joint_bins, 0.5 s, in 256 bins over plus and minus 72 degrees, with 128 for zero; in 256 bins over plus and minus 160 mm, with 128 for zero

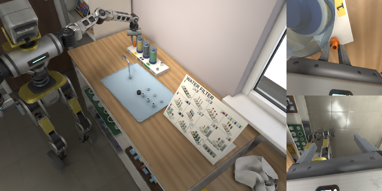R joints -12 112 32 132 -61 89 -129, 288 -283 298, 0 0 -100, 0 -100 0, 110. L joints 82 105 -123 39 -55 67 -119, 51 779 74, 0 0 -100, -72 -69 0, 24. Torso joints 452. Base. Camera 1129 -305 1111, -45 50 -74, 74 67 0

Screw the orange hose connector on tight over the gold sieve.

128 128 128 128 128 128 128 255 117 129 133 132 133 125 229 55 127 128 128 128
